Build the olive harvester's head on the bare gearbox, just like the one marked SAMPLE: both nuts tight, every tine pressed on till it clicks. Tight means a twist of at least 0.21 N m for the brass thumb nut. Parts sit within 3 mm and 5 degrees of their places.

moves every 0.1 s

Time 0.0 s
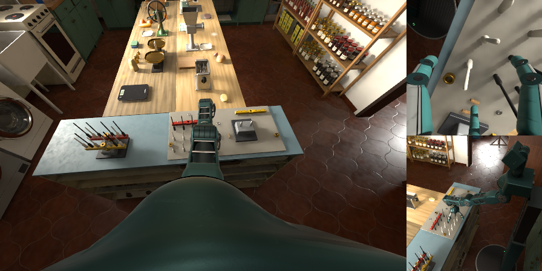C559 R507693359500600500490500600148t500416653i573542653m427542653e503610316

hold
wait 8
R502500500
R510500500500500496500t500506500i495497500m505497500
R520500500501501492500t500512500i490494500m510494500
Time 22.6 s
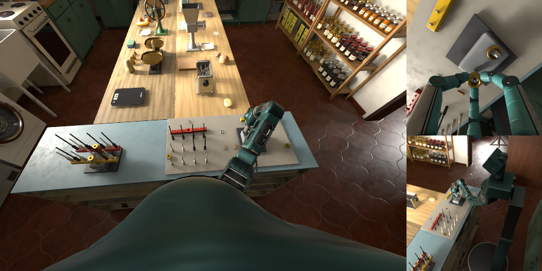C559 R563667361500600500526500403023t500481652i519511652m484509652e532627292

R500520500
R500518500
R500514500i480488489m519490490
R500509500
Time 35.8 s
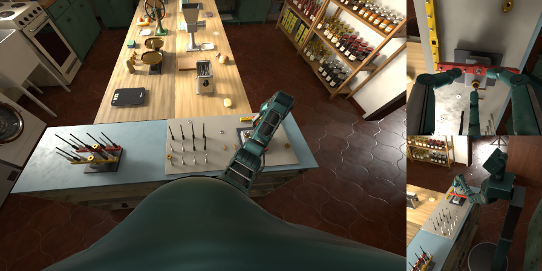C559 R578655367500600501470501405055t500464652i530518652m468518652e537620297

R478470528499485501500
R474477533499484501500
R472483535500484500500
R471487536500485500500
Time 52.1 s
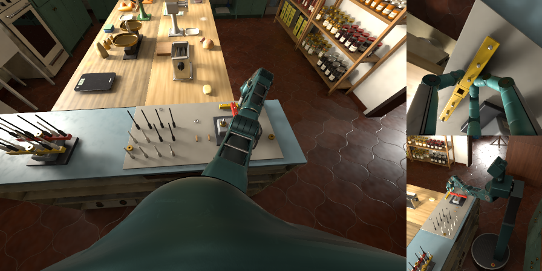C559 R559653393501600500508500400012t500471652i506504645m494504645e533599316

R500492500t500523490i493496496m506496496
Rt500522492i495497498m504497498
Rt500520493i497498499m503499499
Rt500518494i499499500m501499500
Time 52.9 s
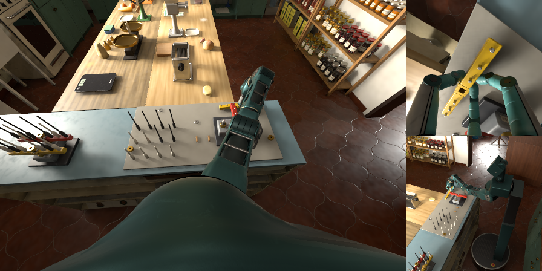C559 R559651393501600500508500400020t500472653i512507648m488507648e533599316

R500483500t500507498i504502502m496502502e500483500
R500478500t500508497i497499498m502499499e500480500
R500474500t500509496i497498498m502499498e500479500
R500474500t500511496i496497498m504498498e500479500
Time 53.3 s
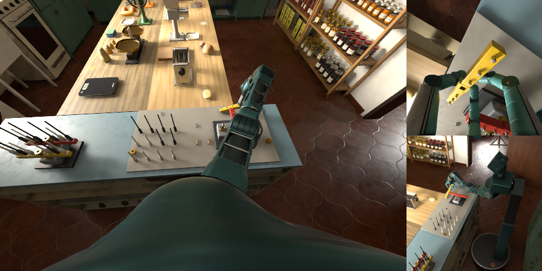C559 R559650393501600500507500400022t500473652i514508648m486508649e533599316

R500478500t500512496i496497499m504498499e500480500
R500482499t500514495i493496497m506496497e500481500
R500481499t500515494i492495496m508495496e500481499
R500481500t500514495i493496497m507496497e500480499
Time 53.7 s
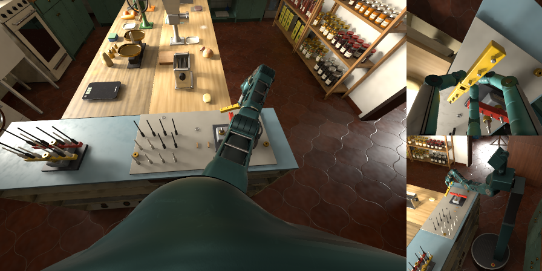C559 R559650393501600500507500400021t500474653i513508649m487507649e533599316

R500479500t500513495i495497498m504497498e500480500
R499479500t500512496i497498499m503498499e500481500
R499482500t500511496i498498499m501499499e500482500
R500483499t500510497i499499500m500499500e500482499
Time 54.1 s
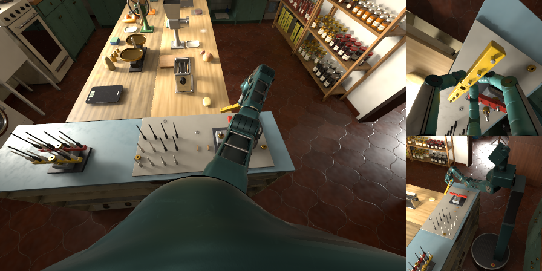C559 R559650393501600500508500400021t500474653i514508649m487508649e533599316

R500481499t500509497i500500501m499500500e500480499
R500478500t500507497i502501501m497501501e500478500
R500478500i503501501m497501501e500478500
R500478500t500506498i503501501m497501501e500479500
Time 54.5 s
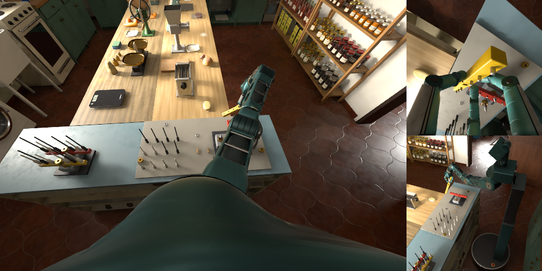C559 R559650393501600500508500400024t500476652i517510651m485509650e533599316

R500479500t500503499m498501501e500480500
R500481500i498499500e500481500
R500482500i498500500e500481500
R500481500t500500501i499500500e500481500
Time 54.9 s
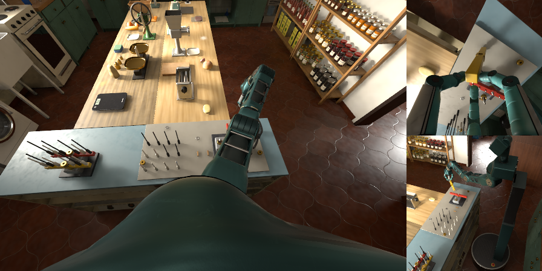C559 R559650393500600500507500400025t500477652i518510652m483510651e533599316

R500481500m499501501e500481500
R500481499i500501500e500482499
R500481499i501501500m498501500e500481499
R500484500t500499500i503502501m497502501e500480499
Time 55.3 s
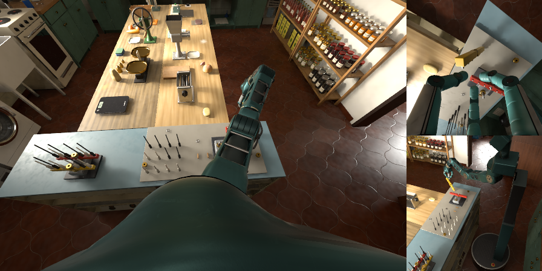C559 R559650393501600500507500400026t500477653i518511652m482510651e533599316

R499489500e500483500
R500505500e500501499
Re500515500
hold
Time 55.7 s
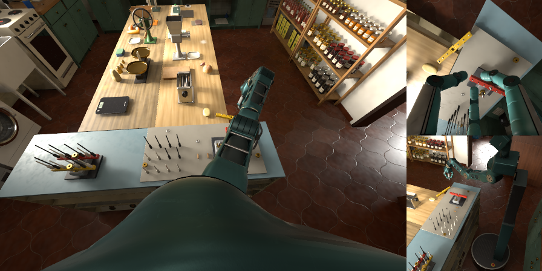C559 R559650393500600500508500400030t500476653i520512652m480512652e533598316

hold
hold
hold
hold
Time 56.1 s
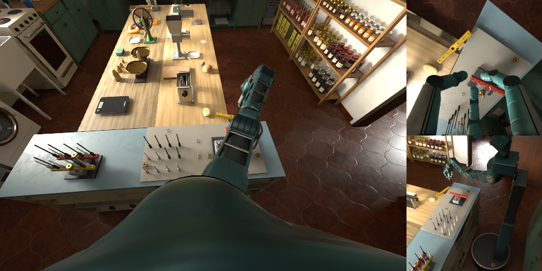C559 R559650393501600500507500400030t500476653i520512652m480512652e533598316

R503506499499489492500t500496500i504502500m496502500
R507512499497477483500t500490500i509505500m491505500
R508514499495471479500t500489500i510506500m490506500
R508512499494469478500i507504500m493504500
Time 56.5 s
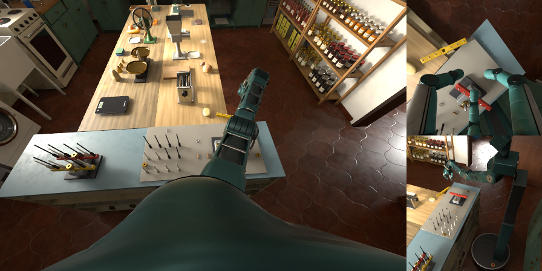C559 R563655392525597499539489408049t500466653i528516652m472516652e531600316

R506511500493466478500
R505511501491464478500
R503510504490462479500
R501508505489460479500
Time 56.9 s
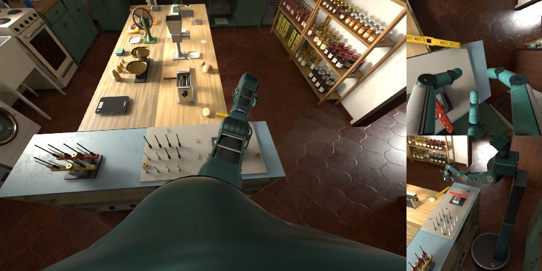C559 R566659394553584509573460444053t500465653i530517652m470517652e527602317

R498506507488459480500
R494505508487459481500
R490502510486458482500
R487501511486458483500
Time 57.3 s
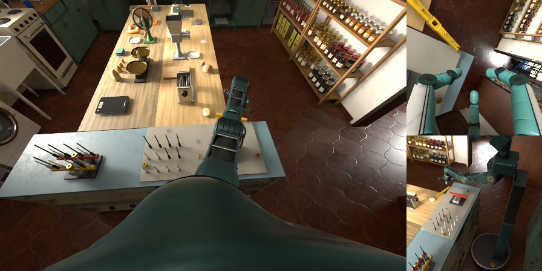C559 R563660398563571531574433503053t500465653i530517652m470517652e522603317

R485499512486458484500
R482498512486458485500
R480496513487459486500
R478495512487461487500
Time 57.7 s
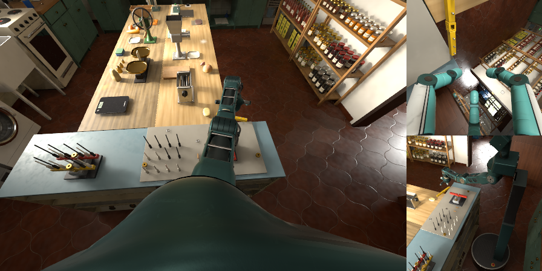C559 R555659404551567554540426555053t500465653i530517652m470517652e518603318

R478494511488463488500
R478493509489465489500
R480493507490469490500
R483494505491475492500
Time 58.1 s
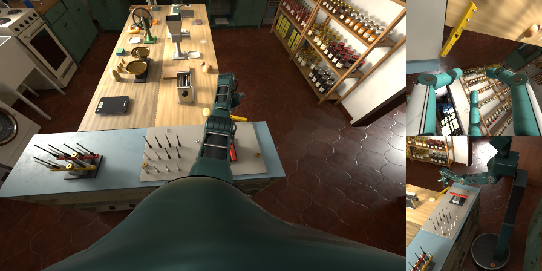C559 R545656408532570564496434575053t500465653i530517652m470517652e515602319

R490496503495485496500
hold
hold
hold
hold
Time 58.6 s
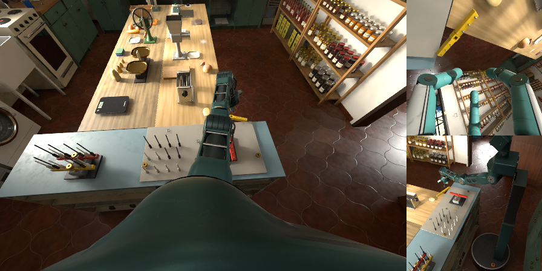C559 R544656408528571564488436576053t500465653i530517652m470517652e514602320

hold
R501499500
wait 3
B500500498
B500500494
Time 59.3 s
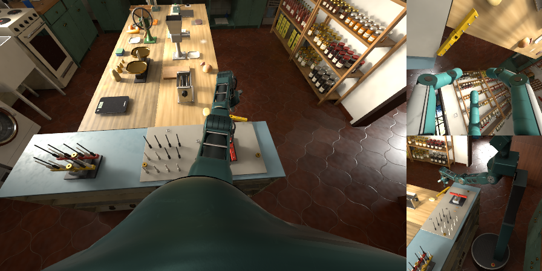C559 R544656408528571564488436576053t500465653i530517652m470517652e514602320

B500500487
R500500500 B500500480
R501500500 B500500473
B500500467
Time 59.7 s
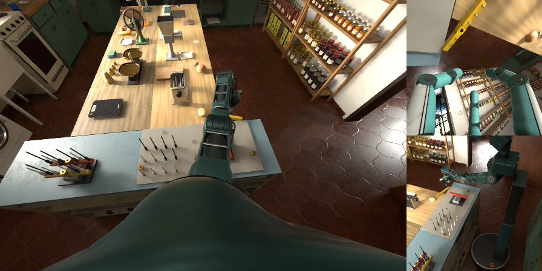C559 R544656409529571564488436576053t500465653i530517652m470517652e514602320

B500500461
R501500500 B500500455
B500500449
R501500499 B500500444
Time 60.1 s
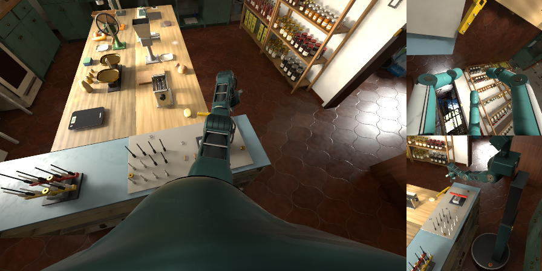C559 R544656409529571564488436576053t500465653i530517652m470517652e514601320

B500500439
R501500499 B500500434
B500500430
B500500426
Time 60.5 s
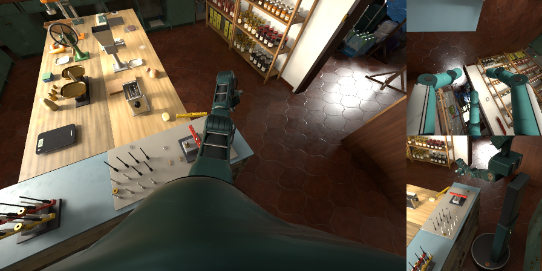C559 R545656408528571564488436576053t500465653i530517652m470517652e514602320

B500500423
B500500421
R501500500 B500500418
B500500417
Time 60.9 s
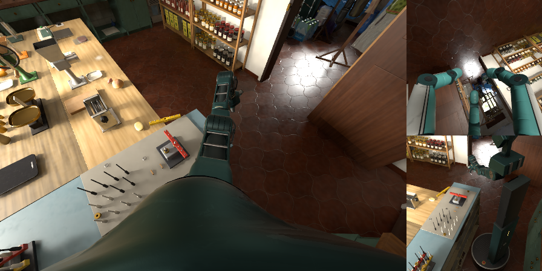C559 R545656408528571564488436576053t500465653i530517652m470517652e514602320

B500500415
B500500414
B500500414
B500500416
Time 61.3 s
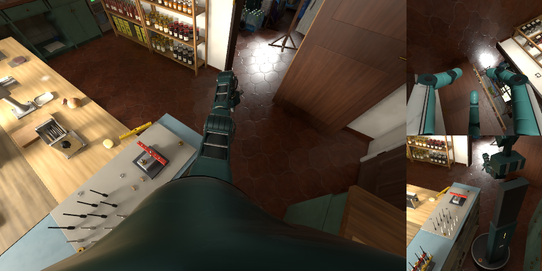C559 R545656408528571564488436576053t500465653i530517652m470517652e514602320

B500500416
B500500417
B500500420
B500500423
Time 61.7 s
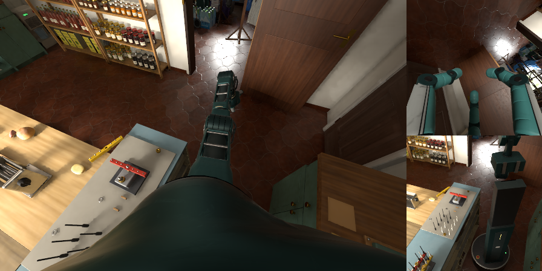C559 R545656408528571564488436576053t500465653i530517652m470517652e514602320

B500500426
B500500430
R499499500 B500500433
B500500439
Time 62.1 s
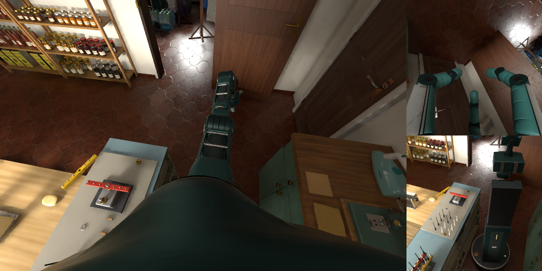C559 R545656408528571564488436576053t500465653i530517652m470517652e514602320

R499500500 B500500443
R499500500 B500500449
B500500454
B500500460
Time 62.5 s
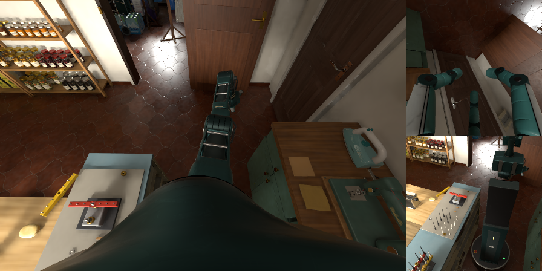C559 R544656408528571564488436576053t500465653i530517652m470517652e514601320

R499500500 B500500467
B500500473
B500500479
R499500500 B500500486
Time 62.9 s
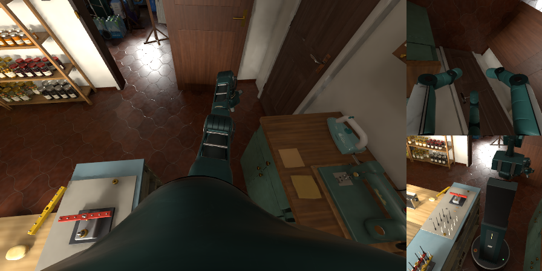C559 R544656409528571564488436576053t500465653i530517652m470517652e514601320

R498500500 B500500494
B505500499
B517500500
B532500501
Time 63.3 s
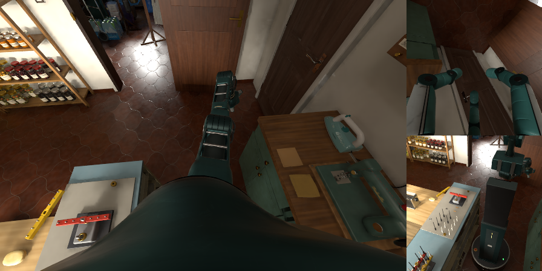C558 R544655409528571565488436576053t500465653i530517652m470517652e514602322

R500503505 B545500501
B553500501
B555500501
B551500501
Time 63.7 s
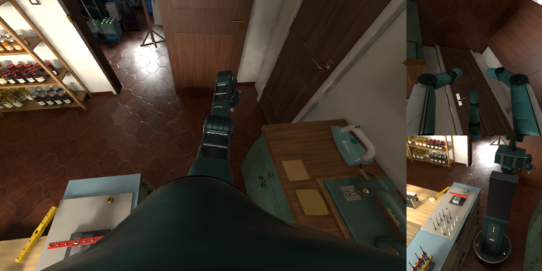C559 R544656408528571564488436576053t500465653i530517652m470517652e514602319

B542500500
B528500500
B511500501
B501500503
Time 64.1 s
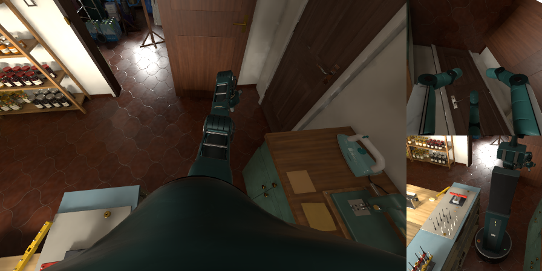C559 R544656408529572564488437576053t500465653i530517652m470517652e514601318

B499500509
B500500516
B500500524
R498503504 B500500530
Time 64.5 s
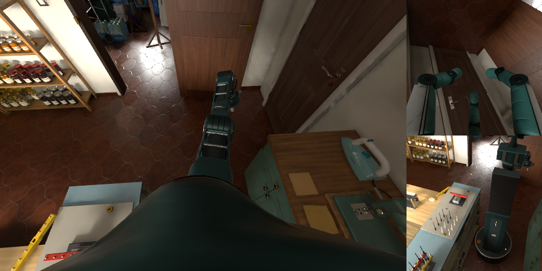C558 R544655409528571564488436576053t500465653i530517652m470517652e514602321

B500500536
B500500542
R499498498 B500500548
B500500553
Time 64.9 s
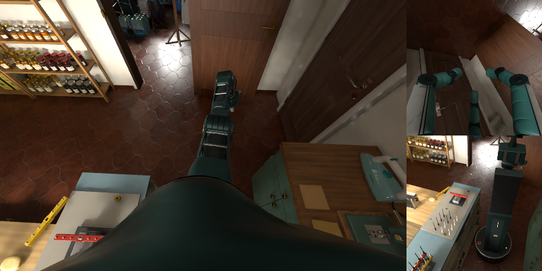C559 R544656409528571564488436576053t500465653i530517652m470517652e514601320

B500500558
R499500501 B500500563
B500500568
R499500500 B500500572
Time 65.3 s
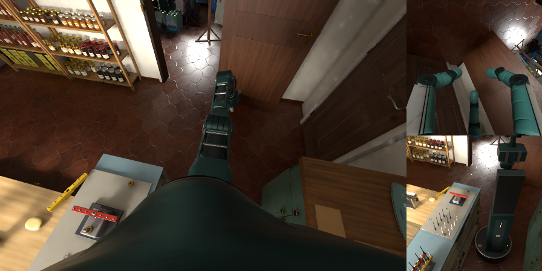C559 R543656409528571564488436576053t500465653i530517652m470517652e513602320

B500500575
B500500578
B500500581
B500500582
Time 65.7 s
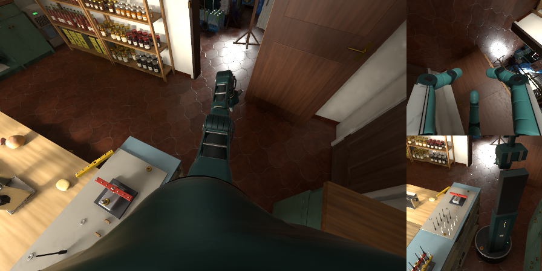C559 R543656409528571564488436576053t500465653i530517652m470517652e514601320

B500500584
B500500585
R499500499 B500500586
B500500586
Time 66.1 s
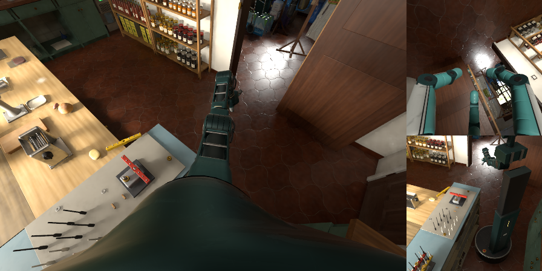C559 R543656409528571564488436576053t500465653i530517652m470517652e514601320

B500500585
B500500583
B500500581
R500499500500499500500 B500500580
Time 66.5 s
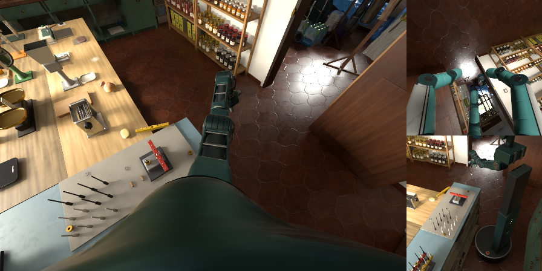C559 R543656409529571564488436576053t500465653i530517652m470517652e514602320

R500499500 B500500577
B500500573
B500500569
R501500500 B500500565
